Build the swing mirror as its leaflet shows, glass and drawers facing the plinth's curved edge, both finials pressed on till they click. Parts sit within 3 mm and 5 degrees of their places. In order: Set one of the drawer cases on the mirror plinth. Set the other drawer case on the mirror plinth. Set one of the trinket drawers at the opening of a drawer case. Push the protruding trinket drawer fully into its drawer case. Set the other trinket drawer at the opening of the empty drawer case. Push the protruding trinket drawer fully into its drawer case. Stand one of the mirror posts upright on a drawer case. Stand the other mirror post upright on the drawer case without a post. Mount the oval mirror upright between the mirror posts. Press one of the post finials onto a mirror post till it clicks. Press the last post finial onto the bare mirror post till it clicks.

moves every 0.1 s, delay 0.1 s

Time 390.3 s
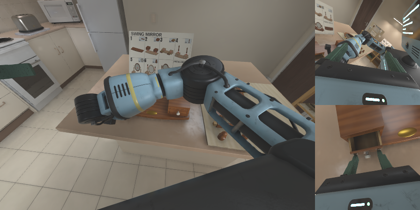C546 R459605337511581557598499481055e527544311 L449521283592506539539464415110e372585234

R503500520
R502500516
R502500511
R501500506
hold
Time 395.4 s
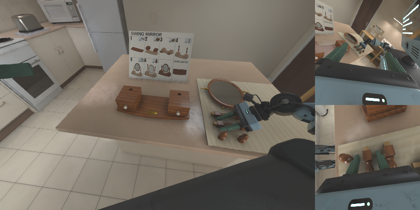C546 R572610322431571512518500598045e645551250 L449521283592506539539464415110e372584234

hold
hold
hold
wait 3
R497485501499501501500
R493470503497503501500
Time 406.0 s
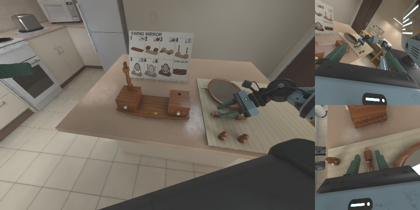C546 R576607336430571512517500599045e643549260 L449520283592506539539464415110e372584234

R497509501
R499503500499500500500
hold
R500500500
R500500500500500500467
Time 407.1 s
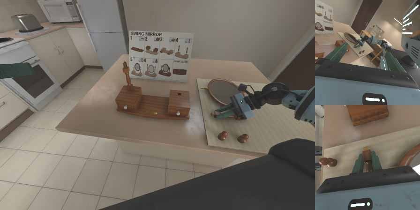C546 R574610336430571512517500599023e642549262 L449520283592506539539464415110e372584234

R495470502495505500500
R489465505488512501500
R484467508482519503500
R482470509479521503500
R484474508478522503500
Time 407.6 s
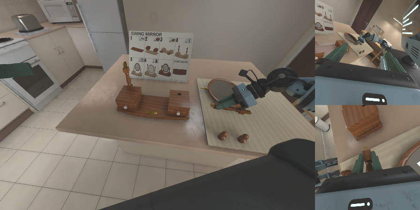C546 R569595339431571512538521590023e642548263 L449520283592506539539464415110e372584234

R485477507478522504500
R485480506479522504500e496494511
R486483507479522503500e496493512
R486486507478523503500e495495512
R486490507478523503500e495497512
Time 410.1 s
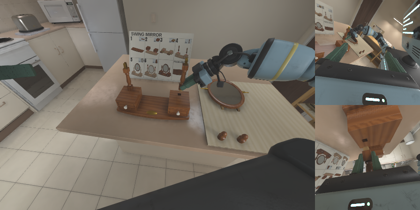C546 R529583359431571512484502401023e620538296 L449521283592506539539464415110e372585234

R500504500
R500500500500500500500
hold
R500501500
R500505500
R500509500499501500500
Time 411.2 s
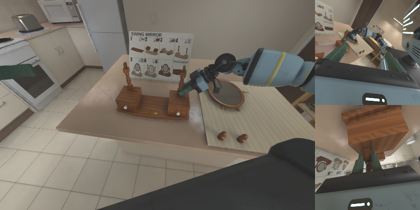C546 R529592359431571512483499402023e619541297 L449521283592506539539464415110e372585234

R500502500
hold
hold
R500502500500500500519
hold
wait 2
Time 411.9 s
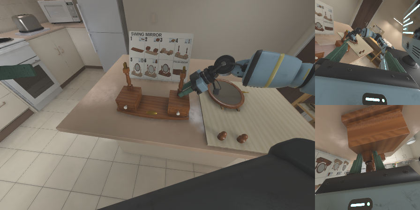C546 R529593359430571512483499402040e619542298 L449521283592506539539464415110e372585234

hold
hold
R508491498
R517482497e510493490
R521479497e512492487
R518482497
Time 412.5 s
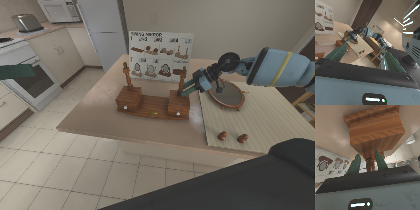C546 R533589358430571512482500402042e622540295 L449521283592506539539464415110e372585234

R510488498
R504497499
hold
hold
hold
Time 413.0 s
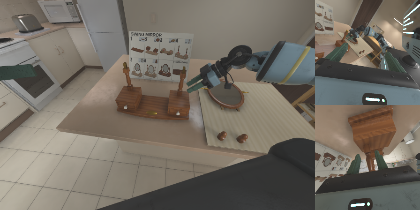C546 R538584358430571512483500402042e624539292 L449521283592506539539464415110e372585234

B500498500
B500495500
B500491500
B501487500
B501483499
B501479499
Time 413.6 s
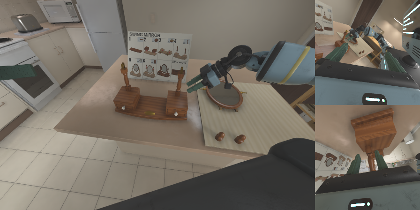C546 R538584358430571512483500402042e625539292 L449521283592506539539464415110e373585234

B501476500
B501474500
B501472500
B501469500
B501467500
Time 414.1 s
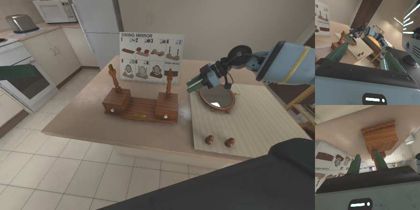C546 R538584358430571512483500402042e624539292 L449521283592506539539464415110e372585234

B501465499
B501463499
B501462500
B501462500
B501462500
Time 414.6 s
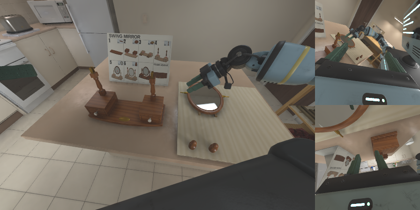C546 R538584358430571512483499402042e624539292 L449521283592506539539464415110e372585234

B502462499
B502463499
B501463500
B501464500
B501466500
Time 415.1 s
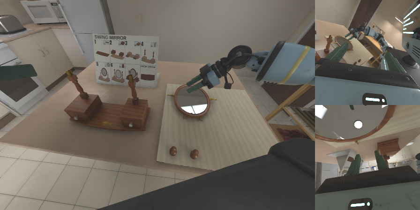C546 R538584357430571512483499402042e624539292 L449521283592506539539464415110e372585234

B501469500
B501471500
B501473499
B501476499
B501479500
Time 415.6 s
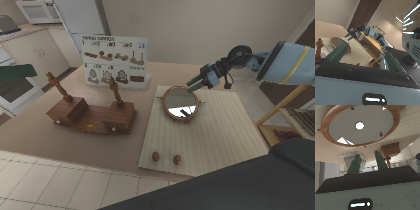C546 R538584358430571512483499402042e624539292 L449521283592506539539464415110e372585234

R499500500 B501483500
B500486500
B500490500
B500493500
hold
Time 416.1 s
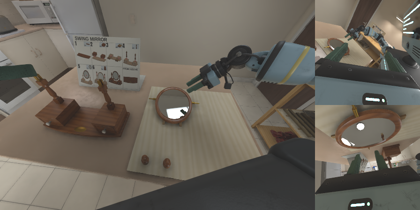C546 R537584358430571512483499402042e624539292 L449521283592506539539464415110e372585234

hold
hold
hold
hold
hold
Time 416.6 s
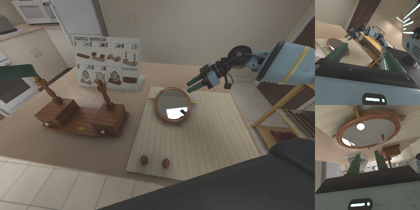C546 R538584358430571512483499402042e625539292 L449521283592506539539464415110e372585234

hold
hold
R505499504509492503505 L511515515497496504486
R509498508517484505509 L522530530494493509472
R511499510521482506500 L526535534492491511500
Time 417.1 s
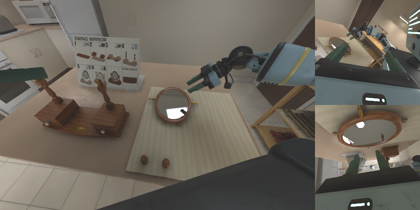C546 R539584359428568512491508401051e625540292 L452526288590511542543463418103e372584235

R510498509522483507504 L525535533492490512474
R509498508522483507500 L523534531492489512500
R508498507522483506504 L522533530492488512488
R508498508523485506500 L521533530492488512500
R509498508524486507503 L521532530492488512488
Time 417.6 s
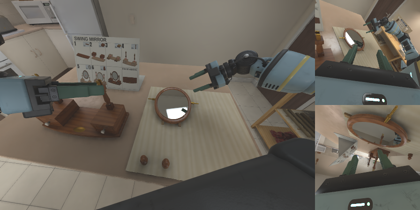C546 R544583363418556512517544412059e627547290 L464543304577535553563463432057e375578246

R509498507524486507500 L521532530492488512500
R509499507525486507504 L521531530492488512488
R508502507525488507500 L520531530492487512500
R508506508525489506504 L520531529493487512487
R509512508526489506500e496512502 L520531529493487512500
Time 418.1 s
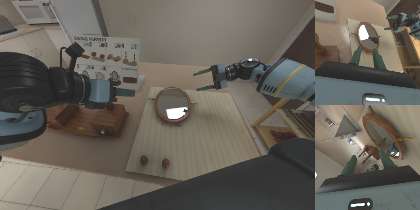C546 R549583367408538512528583451070e627553289 L477562322552560561585472456026e388574264

R510518508526490507500e494514504 L520531529493487512489
R511528508524492507500 L521531529494487512500
R510533508521494505500 L521531529494487512492
R506523505512497503500 L521531529494488512500
R502507502504499501500 L522531529495488511500
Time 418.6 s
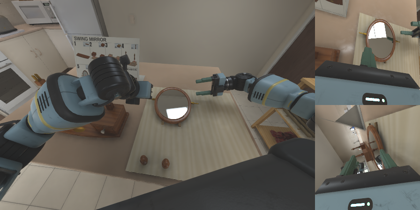C546 R554596371404524511524597495070e623563292 L488579338522576561597488480000e408570278

R500500500 L522530529496490509500
L521528526497492507500
L513517516498495504500
L504506506
L499500501
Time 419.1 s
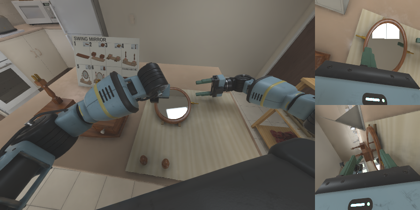C546 R554597371403523511523597496070e622564293 L497592350503582558600500495000e429569285

hold
R499500500 L500502501
R496502501 L499514510
R493503503 L497525519
R491504504 L496528520
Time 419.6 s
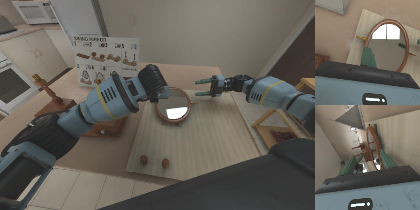C546 R553597372403524511523597496070e622564293 L497596353503581558600500495000e429569285

R491504504 L497523515
R491504503500500499500 L499515509
R492503502 L500510504
R494502501 L499508502
L499508501
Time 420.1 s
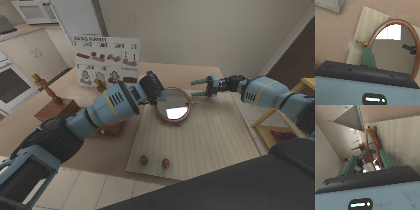C546 R549599373404525510524597496070e619566295 L496605359503581558600500495000e431573284

L499508501
L500510500
hold
L501506500
hold
hold
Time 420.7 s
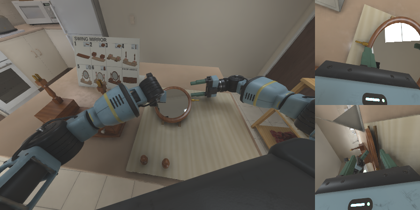C546 R549599373404525511524597496070e619566296 L495607359503581559600500495000e431575284

hold
hold
R501500502
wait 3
R490502502
R480505502
R478505502
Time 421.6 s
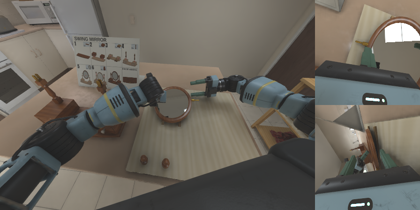C546 R548599374404525511524597496070e618566296 L495607359503581559600500495000e431575284

R482503502
R485502503
R486503503 L501505500
R491502502 L501500500
L501495500
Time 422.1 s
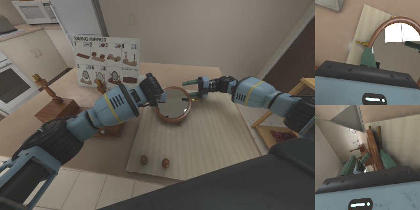C546 R537601375404525510524597496070e614568299 L495607359503581559600500495000e431575284

L501490499
L500484497
L499473491
L498462486
L499454483
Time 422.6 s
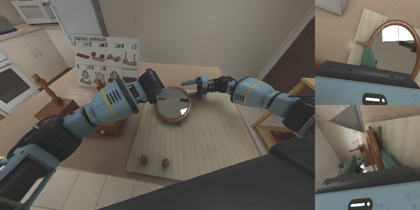C546 R536601375404525510524597496070e614568299 L495600357503581558600500495000e430571284

L499456482
L499472489
L499491496
hold
hold
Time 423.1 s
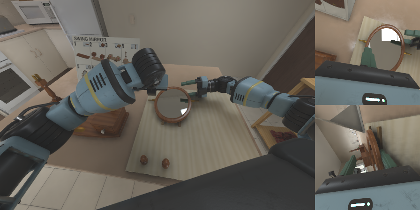C546 R536601375404525511524597496070e614568299 L495582350503581558600499495000e428564286

R500500499500500500460
R500500500500500500460
R499500500500500500460
R499499500500500500460
R500499500500500500468
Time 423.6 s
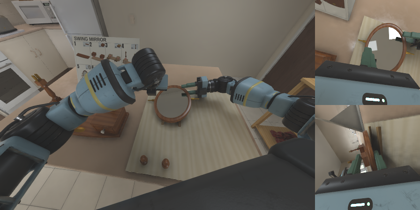C546 R536602375404525511524597496032e614568299 L495582350503581558600500495000e428564286

L500500500
hold
hold
hold
R500500499
hold
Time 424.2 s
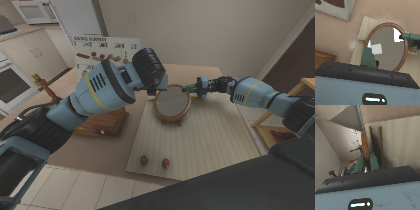C546 R536601375404524511524597497016e614568299 L495582350503581558600500495000e428564286

hold
hold
R500485499
R500473499
R500476500
R500491499
